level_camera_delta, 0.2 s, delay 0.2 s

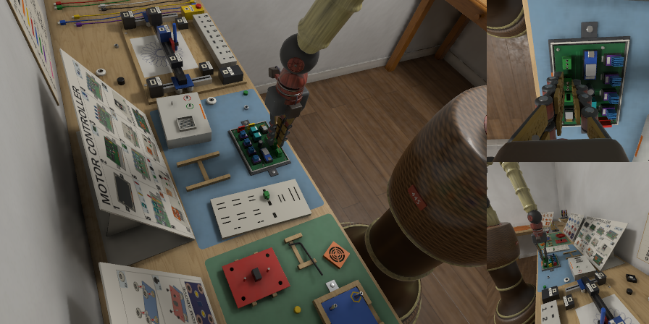R 160 707 596, -1 100 0, -92 -1 -40, 11. Base. Camera 755, 8 81 58, 99 -10 0

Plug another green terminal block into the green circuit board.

R502509499500500500496 B500500500
